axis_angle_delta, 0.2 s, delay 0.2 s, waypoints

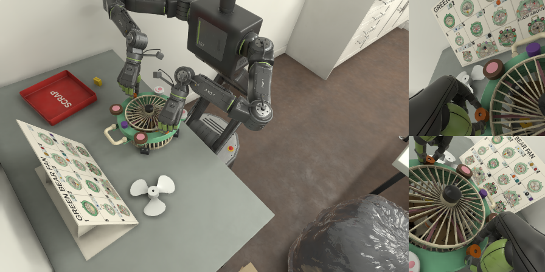R 475 -78 132, -1 -1 -100, 90 44 -1, 9, tips 18 29 124, 16 63 125, 7 44 67, -10 40 60, -21 40 54. L 503 148 135, 1 -1 -100, -95 -32 -1, 9, tips 12 -30 124, 16 -64 126, 7 -44 68, -10 -40 60, -22 -40 54. Base. Camera 955 625 962, -51 -34 -79, -67 74 12

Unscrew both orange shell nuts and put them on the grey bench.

right position: 0.1 0.0 0.0; rotation: 0.04 0.15 -0.99 1.7; gripper: 1.4; thumb: -0.1 -0.4 0.0; index: -0.1 0.5 0.0; middle: 0.0 0.0 0.1; ring: 0.0 0.0 0.0; little: 0.0 0.0 0.0
left position: -0.1 0.1 -0.1; rotation: 0.19 0.18 -0.97 2.0; gripper: 1.3; thumb: 0.0 0.2 0.0; index: 0.0 -0.4 0.0; middle: 0.0 0.0 0.1; ring: 0.0 0.0 0.0; little: 0.0 0.0 0.0
base: 0.0 0.0 0.0
